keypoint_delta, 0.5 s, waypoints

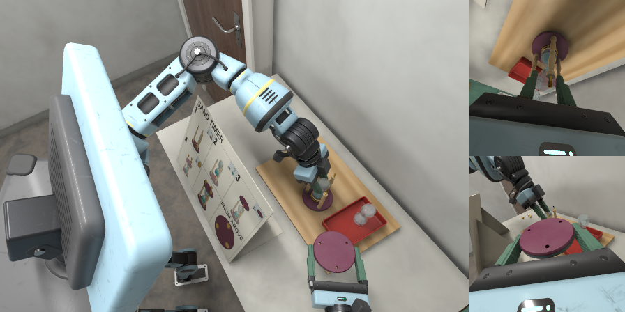R 167 710 130, 8 14 99, 100 1 -8, 95. L 177 765 332, 36 91 -21, 51 -1 86, 36. Base. Camera 886, -9 86 50, 100 10 0

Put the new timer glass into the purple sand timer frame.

R500500500510500499489499501 L500504500498499496503499504
